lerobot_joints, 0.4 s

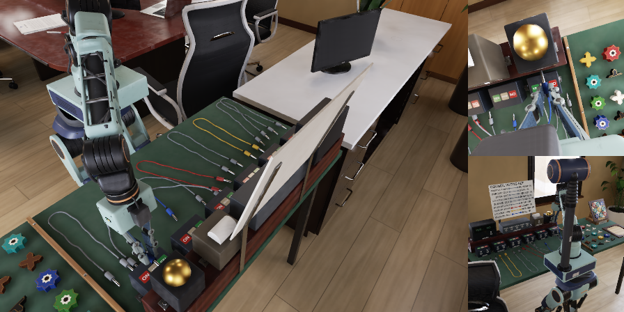R joints 22 52 -13 67 19 55 -39, 622 -310 149, 17 0 -98, -1 -100 0, 12. Torso joints 384. Base. Camera 1016 -535 833, -43 60 -67, 79 61 3
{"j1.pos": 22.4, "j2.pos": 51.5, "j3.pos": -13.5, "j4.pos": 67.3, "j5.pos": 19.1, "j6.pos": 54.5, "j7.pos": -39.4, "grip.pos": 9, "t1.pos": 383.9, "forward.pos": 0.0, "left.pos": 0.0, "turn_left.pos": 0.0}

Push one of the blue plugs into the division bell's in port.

{"j1.pos": 22.0, "j2.pos": 56.9, "j3.pos": -13.5, "j4.pos": 57.2, "j5.pos": 18.8, "j6.pos": 59.0, "j7.pos": -36.5, "grip.pos": 0, "t1.pos": 383.9, "forward.pos": -0.1, "left.pos": 0.0, "turn_left.pos": 0.0}
